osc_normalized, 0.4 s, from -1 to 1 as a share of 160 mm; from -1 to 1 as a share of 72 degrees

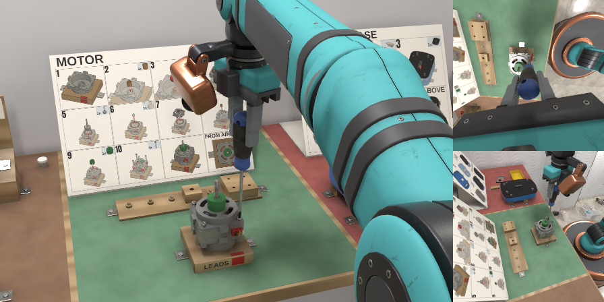R 480 -125 256, 0 0 -100, -99 -11 0, 33. Camera -180 280 655, 76 -43 -49, -48 -88 2

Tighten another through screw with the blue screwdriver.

[-0.011, 0.006, -0.007, 0.002, 0.002, -0.510, 0.99]
